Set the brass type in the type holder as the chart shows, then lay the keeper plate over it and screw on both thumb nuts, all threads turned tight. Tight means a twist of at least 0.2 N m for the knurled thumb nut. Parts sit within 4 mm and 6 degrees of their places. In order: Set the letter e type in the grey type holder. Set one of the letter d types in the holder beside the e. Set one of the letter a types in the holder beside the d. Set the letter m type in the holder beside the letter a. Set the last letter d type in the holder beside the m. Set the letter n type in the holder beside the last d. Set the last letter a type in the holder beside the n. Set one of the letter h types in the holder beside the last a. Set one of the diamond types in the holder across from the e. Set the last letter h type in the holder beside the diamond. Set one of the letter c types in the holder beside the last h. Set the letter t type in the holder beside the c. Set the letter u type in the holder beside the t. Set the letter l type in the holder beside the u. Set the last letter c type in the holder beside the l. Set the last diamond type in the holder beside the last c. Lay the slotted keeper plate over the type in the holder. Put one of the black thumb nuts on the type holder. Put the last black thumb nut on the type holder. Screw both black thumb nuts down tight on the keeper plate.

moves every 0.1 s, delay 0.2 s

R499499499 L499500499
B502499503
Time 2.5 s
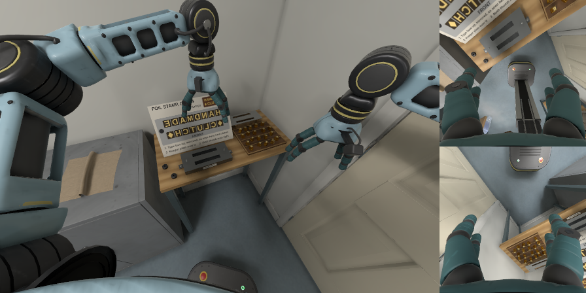C546 R566577315500600500402500520112t519434631i519566631m481566631r481434631e616533258 L489565349500600500598500480111t519566631i519434631m481434631r481566631e426523307 E512547

B507498512
B515496525
R500501501 L500500501 B522495538
B529493549
B535492559
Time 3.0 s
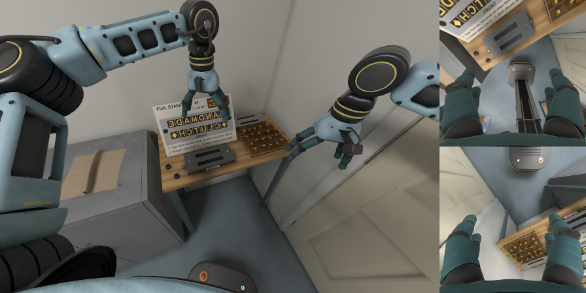C546 R566576316500600500402500520112t519434631i519566631m481566631r481434631e616533257 L489564350500600500598500480111t519566631i519434631m481434631r481566631e427523309 E512547

B540491567
B543491573
B545491577
B546491578
B546490577
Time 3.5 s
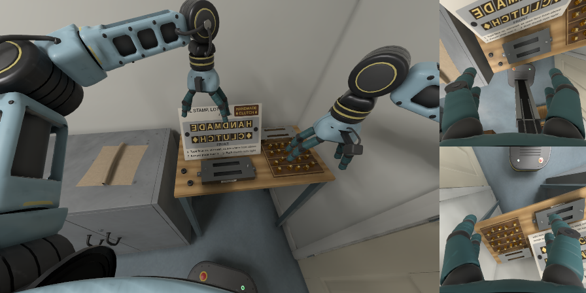C546 R566577315500600500402500521112t519434631i519566631m481566631r481434631e615533253 L489565349500600500598500480111t519566631i519434631m481434631r481566631e427523307 E512547

B544491575
B541491570
B537492563
B532493554
B525494544
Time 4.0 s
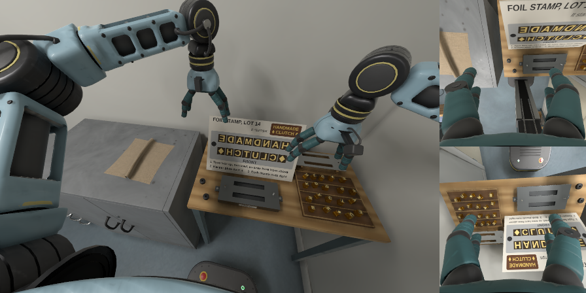C547 R566577315500600500402500520112t519434631i519566631m481566631r481434631e615533253 L489565349500600500598500480111t519566631i519434631m481434631r481566631e427523306 E512547

B518495532
L499499497 B511497519
hold
hold
hold
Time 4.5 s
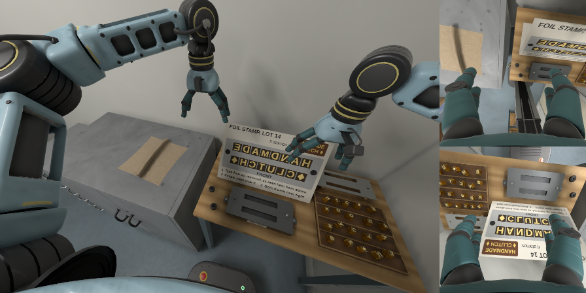C547 R566577314500600500402500520112t519434631i519566631m481566631r481434631e616533256 L489565348500600500598500480111t519566631i519434631m481434631r481566631e426522306 E512547

hold
hold
hold
E488499
E462498
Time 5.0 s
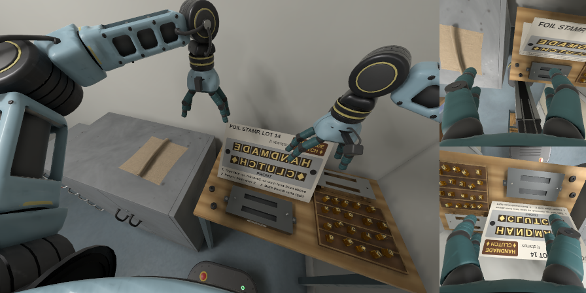C546 R566577315500600500402500521112t519434631i519566631m481566631r481434631e616533258 L489565349500600500598500480111t519566631i519434631m481434631r481566631e426523307 E512547

E427497
E397495
E382494
E385494
E406495
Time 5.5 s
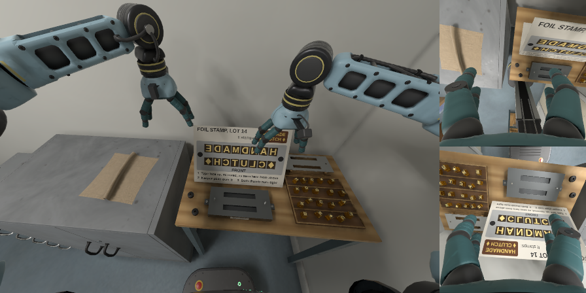C546 R537577331500600500400500490112t519434631i519566631m481566631r481434631e602533291 L454565340500600500599500510111t519566631i519434631m481434631r481566631e406523281 E495546

E440497
hold
hold
hold
hold
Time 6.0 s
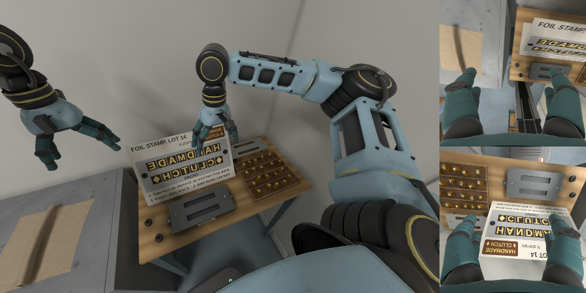C544 R496577337500600500412500452112t519434631i519566631m481566631r481434631e571533325 L416565313500600500588500548111t519566631i519434631m481434631r481566631e394523240 E472545

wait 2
R505502500501503500500t500506500i500494500m500494500r500506500 L499502496500498500500t500494500i500506500m500506500r500494500
R512506502502507501500t500512500i500488500m500488500r500512500 L498506492499495499500t500488500i500512500m500512500r500488500
R523512505504514502500t500511500i500489500m500489500r500511500 L496512487498489498500t500488500i500512500m500512500r500488500
R533518508505521502500t500511500i500489500m500489500r500511500 L494518482497484498500t500489500i500511500m500511500r500489500
R541522510506526502500t500511500i500489500m500489500r500511500 L493523478496480497500t500489500i500511500m500511500r500489500
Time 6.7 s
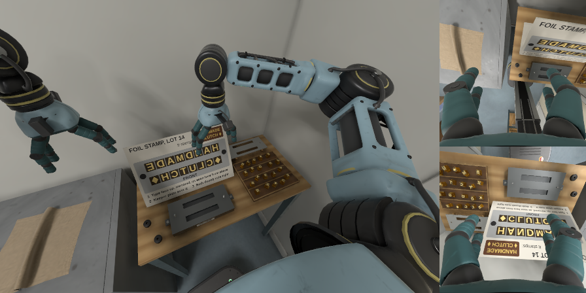C544 R497578337500600501411500454103t519441632i519560632m481560632r481440632e572534325 L415566312500600499587500550104t519560631i519440631m481440631r481560631e394524239 E472545

R546524511507528502500t500511500i500489500m500489500r500511500 L492526475496478497500t500489500i500511500m500511500r500489500
R548524512508529501500t500511500i500490500m500490500r500510500 L491527474496476496500t500489500i500511500m500511500r500489500
R549524512508529500500t500511500i500490500m500490500r500510500 L491527474496476496500t500489500i500511500m500511500r500489500
R549524511508529499500t500511500i500489500m500489500r500511500 L490528474496475495500t500489500i500511500m500511500r500489500
R549524509508528499500t500512499i500489499m500489499r500511499 L491529475496475495500t500488500i500511500m500511500r500489500
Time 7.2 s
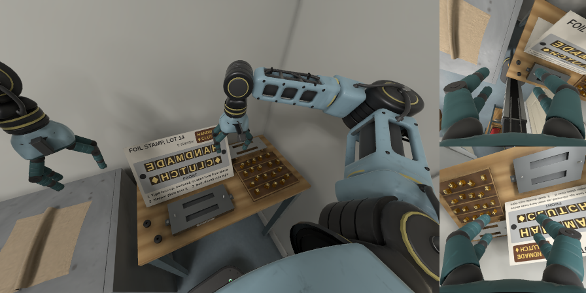C544 R512586342498600509401500486069t519458631i519544632m481544632r481456632e587540319 L412575304505600496571500571069t519542631i519456631m481456631r481544631e388527232 E472545

R549524507508528498500t500512499i500489499m500489499r500511499 L491529475496474495500t500493500i500512500m500512500r500488500
R550524505508529498500t500512500i500488500m500488500r500512500 L491529475497474495500t500494500i500505500m500505500r500495500
R550524503507529497500t500504500i500488500m500488500r500512500 L490529476497474494500i500506500m500506500r500494500
R550524503507529497500t500504500i500495500m500495500r500505500 L489529477498474494500t500496499i500505499m500505499r500495499e491513473
R550525502507529496500t500503500i500495500m500495500r500505500 L487529478498474494500t500492498i500513497m500513497r500487497
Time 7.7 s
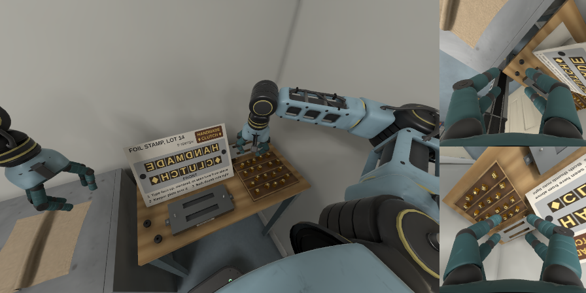C544 R532596346505598520403500525035t519477631i519528631m481528631r481472631e601548309 L408586294513599494542500591039t519527631i519472632m481472632r481529632e383533223 E472545

R549525502507529495500t500504499i500495499m500495499r500505499 L486529478499474494500t500499500i500502500m500502500r500498500
R549525502507529494500t500509497i500485495m500485495r500515495 L486529479499474494500t500502500
R549525502506529494500t500503500i500496499m500496499r500504499 L486529479499475494500t500504501i500496501m500496501r500504501
R549525503506530493500t500506498i500491497m500491497r500509497 L486527480500476495500
R549526503506530493500t500495502i500506503m500506503r500494503 L487524482500479495500
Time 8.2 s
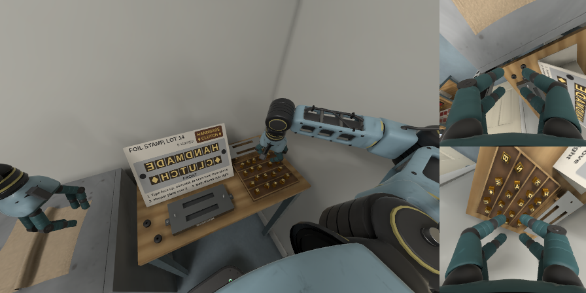C544 R552606348518595524421500561016t519484630i519516630m481516630r481484630e609552299 L404598286523597499507500600028t519523631i519478631m481478631r481522631e379539211 E472545

R549527503505530492500i500506502m500506502r500494502 L490518486501484497500i500499500m500499500
R548528503504529493500 L493513490500489498500
R544531503504527493500 L497507494500494499500
R539534502503524493500
R527535501502517495500
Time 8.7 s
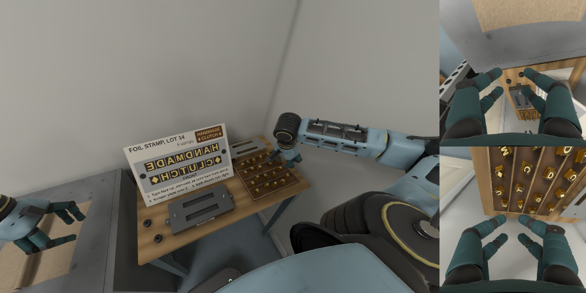C544 R571617350536591520452500587019t519482631i519517631m481517631r481483631e612554294 L399607280528596506480500598033t519525631i519476631m481476631r481524631e379545201 E472545

R515533500
R506526500
R502519499
hold
hold
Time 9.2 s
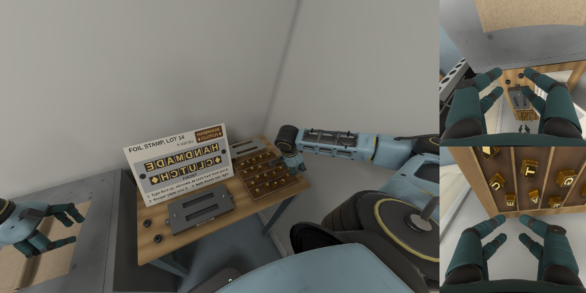C544 R582630350545588512472501596021t519481631i519518631m481518631r481482631e610554296 L399608279528596506478500597033t519525631i519476631m481476631r481524631e379545200 E472545

R500501499
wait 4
R500499498 L500499498
hold
hold
R500499499
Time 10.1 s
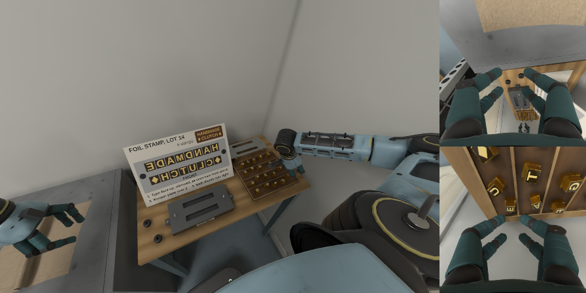C544 R582633350545588513472500596021t519481631i519518631m481518631r481482631e610554297 L399608279528596506478500597033t519525631i519476631m481476631r481524631e379545200 E472545

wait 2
R501505498
R502511496t500501500
R502516496t500505498i500494498m500494498r500506498
R502516497t500505499i500496500m500496500r500504500
R501513498t500504501
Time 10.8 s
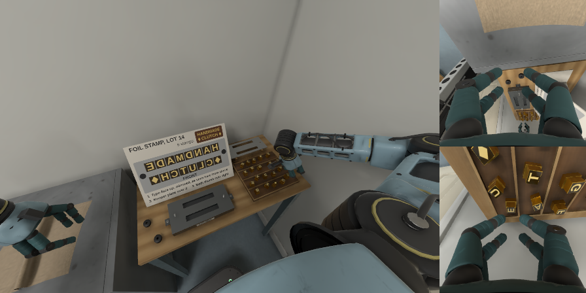C544 R582634350545588513472500596021t519481631i519518631m481518631r481482631e610554297 L399608279528596506478500597033t519525631i519476631m481476631r481524631e379545200 E472545

R500508499t500503501i500498501m500498501r500502501
Rt500498501i500497501m500497501r500503501
Ri500501500m500496500r500504500
Rt500503499i500498499m500499499r500501499
R500498499t500513495i500486494m500488494r500512494
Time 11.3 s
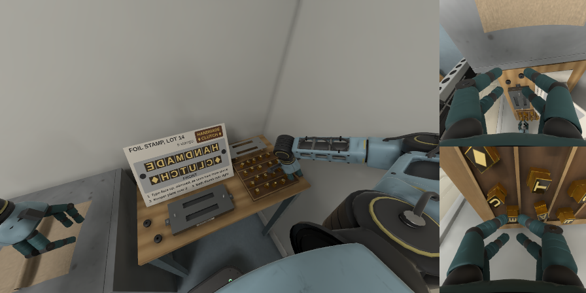C544 R582639350545588513472500596013t519485632i519515631m481514631r481486631e609555298 L399608279528596506478500597033t519525631i519476631m481476631r481524631e379545200 E472545

R500491499t500520491i500474487m500477487r500523487
R498481498t500522488i500468481m500473483r500527483
R486470495t500521489m500478486r500522486
R470465490t500520490i500468481m500478486r500522486
R451471484500499500500
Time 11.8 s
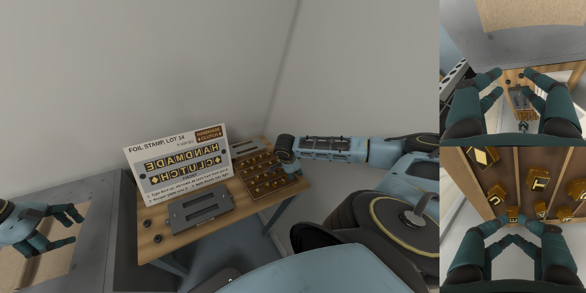C544 R582637350545588513472500596009t519489630i519513631m481505627r481495627e609554297 L399608279528596506478500597033t519525631i519476631m481476631r481524631e379545200 E472545

R437481480500498499500
R428491477
R424496475500498500500e457502550
R423499474500497500500e449501551
R423499474
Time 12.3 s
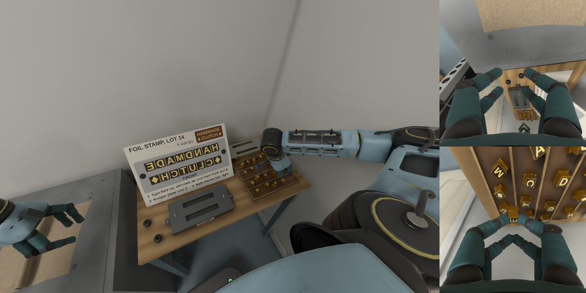C544 R564627344545588514471500596009t519489630i519513631m481505627r481495627e604554305 L399608279528596506478500597033t519525631i519476631m481476631r481524631e379545200 E472545

R423499474500497500500
R422500474
R422500474499498501500
R422500474499498501500e423508526
R422500474499497501500e421504519
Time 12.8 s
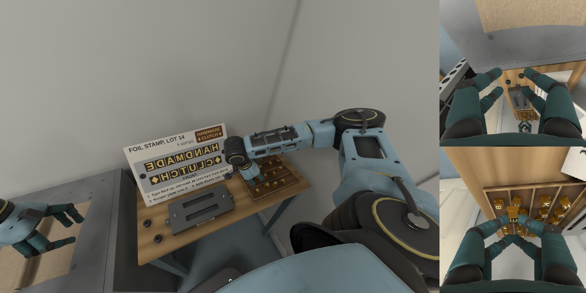C544 R534627335545588516467500594009t519489630i519513631m481505627r481495627e582556324 L399608279528596506478500597033t519525631i519476631m481476631r481524631e379545200 E472545

R422500474e418498512
R422500474500497501500e417497504
R422500474e416491496
R423500474500497501500e419496488
R425501475e423499481
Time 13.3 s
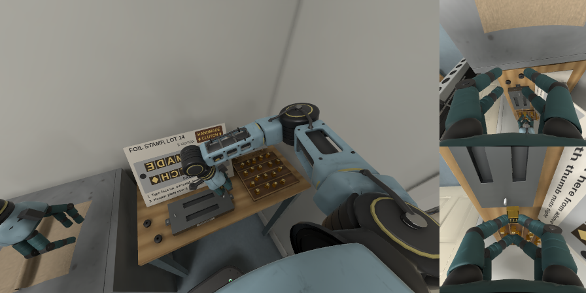C544 R503627325545588516464501593009t519489630i519513631m481505627r481495627e550557331 L399608279528596506478500597033t519525631i519476631m481476631r481524631e379545199 E472545

R433506477500497502500
R444511480
R463515487t500519491i500467480
R481516492
R493512497
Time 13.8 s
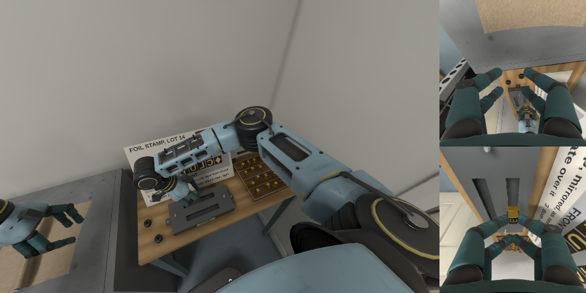C544 R475628316545588518462501592009t519489630i519513631m481505627r481495627e522558325 L399608279529596506478500597033t519525631i519476631m481476631r481524631e380545200 E472545

hold
hold
hold
L501500499
hold
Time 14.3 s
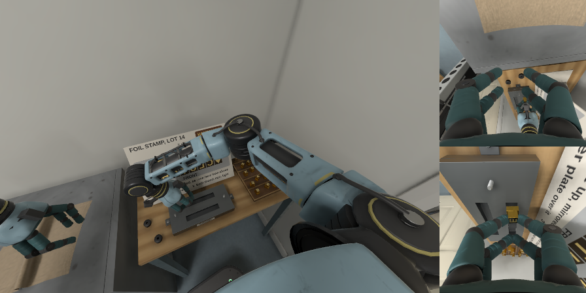C544 R470633314543588518461500592008t519488630i519513631m481505627r481495627e517560322 L399608279529596506478500597033t519525631i519476631m481476631r481524631e379545200 E472545

hold
hold
hold
hold
R503500500
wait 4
R502501499
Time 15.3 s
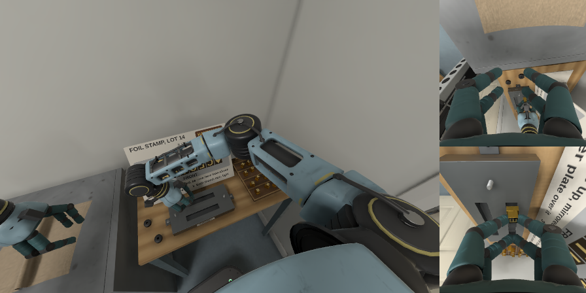C544 R470633314543588518461500592008t519488630i519513631m481505627r481495627e517560322 L399608279529596506478500597033t519525631i519476631m481476631r481524631e379545200 E472545

R503503499500499500500
R503505499
R502506499
R501506499
R500507499
R500506498
